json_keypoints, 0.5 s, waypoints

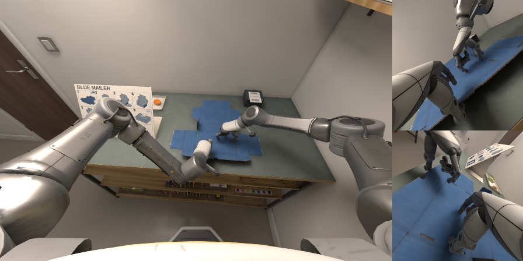R 624 -173 15, 0 -1 -100, 19 98 -1, 43, tips 12 10 131, 16 91 131, 7 47 80, -11 44 71. L 531 -60 33, 33 -10 -94, -90 27 -35, 31, tips 14 -17 124, 17 -81 123, 7 -47 80, -11 -44 71. Base. Head 0 50. Camera 128 -1 702, 64 0 -77, 0 -100 0
{"right": {"points": [624.1, -172.5, 134.9, 617.7, -204.3, 15.2, 629.9, -142.4, 14.7], "thumb": [12.2, 9.7, 130.5], "index": [16.3, 90.7, 131.1], "middle": [6.7, 47.2, 80.2], "ring": [-10.8, 43.8, 71.3]}, "left": {"points": [491.4, -48.4, 145.2, 508.0, -53.4, 23.7, 554.2, -67.1, 41.5], "thumb": [14.0, -16.7, 123.9], "index": [16.6, -81.4, 123.3], "middle": [6.5, -47.1, 80.2], "ring": [-11.0, -43.7, 71.3]}, "base": [0.0, 0.0, 0.000], "head": [0.000, 0.880]}

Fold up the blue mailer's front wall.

{"right": {"points": [623.4, -174.1, 119.2, 617.1, -205.6, -0.5, 629.0, -144.6, -1.0], "thumb": [12.2, 11.4, 130.5], "index": [15.6, 91.1, 132.7], "middle": [6.4, 46.9, 80.7], "ring": [-11.0, 43.2, 70.7]}, "left": {"points": [532.6, -53.6, 169.2, 555.5, -58.9, 50.0, 589.8, -67.8, 63.0], "thumb": [15.3, -22.3, 120.7], "index": [16.1, -81.3, 123.5], "middle": [6.5, -47.3, 79.1], "ring": [-11.1, -43.6, 70.5]}, "base": [0.1, 0.0, 0.000]}
